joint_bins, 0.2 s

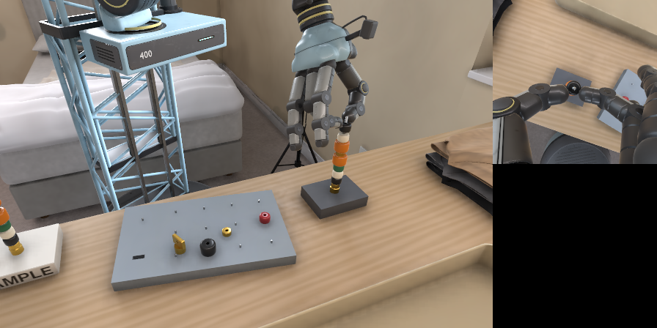R joints -26 27 -25 127 -21 -1 125, 696 -1 182, 49 -13 -86, -16 -98 6, 12, tips 0 -20 158, 30 96 176, 0 15 160, -30 95 176. Torso joints 511. Camera 929 -522 466, -56 61 -56, 75 66 -2

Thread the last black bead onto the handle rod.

128 129 128 128 129 127 128 21 128 123 130 128 128 128 128 134 130 128 128 128 128
